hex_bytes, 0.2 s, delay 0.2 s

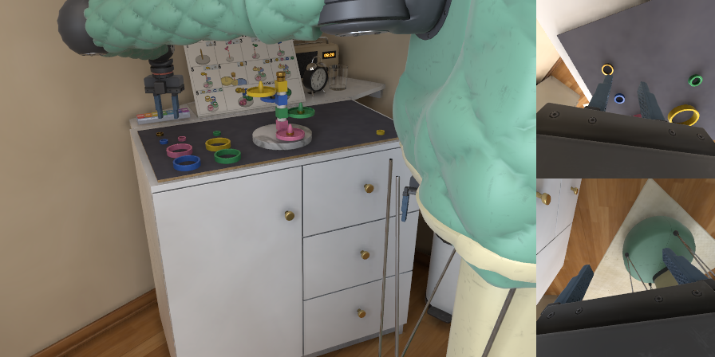R 405 673 1139, -8 98 -16, 90 0 -44, 110. L -328 452 1466, 1 100 0, 99 -1 -15, 41. Camera 1329, -1 42 91, 100 3 0

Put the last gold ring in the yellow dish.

8008008008008008000007ED7BC825800800800A10
